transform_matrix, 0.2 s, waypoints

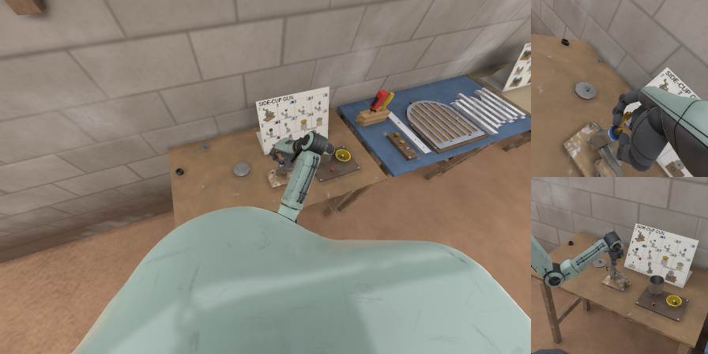R 519 -274 160, 0 0 -100, 96 28 0, 0, tips 11 42 129, 35 67 131, 8 54 85, -14 50 76. Base. Camera 92 -24 863, 46 -18 -87, -36 -93 0
matrix: -0.275 0.961 0.001 0.519 0.961 0.275 0.000 -0.274 -0.001 0.001 -1.000 0.160; gripper: 0.000; thumb: 0.011 0.042 0.129; index: 0.035 0.067 0.131; middle: 0.008 0.054 0.085; ring: -0.014 0.050 0.076
base: 0.000 0.000 0.000

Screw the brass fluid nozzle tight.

thumb: 0.020 0.052 0.126; index: 0.029 0.056 0.126; ring: -0.013 0.050 0.075
